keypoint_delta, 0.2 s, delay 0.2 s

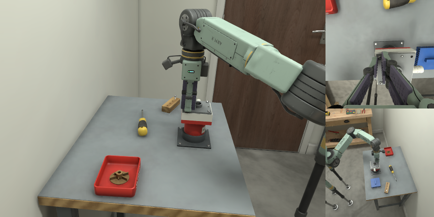R 92 335 735, 0 100 0, 12 0 99, 8. Base. Camera 473, 2 43 90, 100 -4 0

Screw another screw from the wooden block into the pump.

R495500496484500516518500482 B500500500
